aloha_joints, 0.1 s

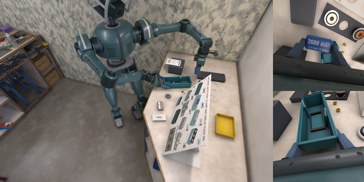R joints 80 -11 -121 97 -2 -43 -79, 328 268 18, 36 81 -46, 91 -41 0, 80. L joints 54 86 -51 101 88 -94 -117, 384 481 115, 0 0 -100, 74 -67 0, 69. Torso joints 341. Base. Camera 987 -227 830, -63 23 -74, 40 91 -6
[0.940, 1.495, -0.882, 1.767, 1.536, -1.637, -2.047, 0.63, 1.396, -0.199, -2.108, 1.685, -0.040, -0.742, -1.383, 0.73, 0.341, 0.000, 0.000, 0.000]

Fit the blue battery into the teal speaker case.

[0.935, 1.474, -0.868, 1.919, 1.548, -1.651, -2.314, 0.55, 1.392, -0.197, -2.109, 1.681, -0.047, -0.740, -1.381, 0.64, 0.340, 0.000, 0.000, 0.000]
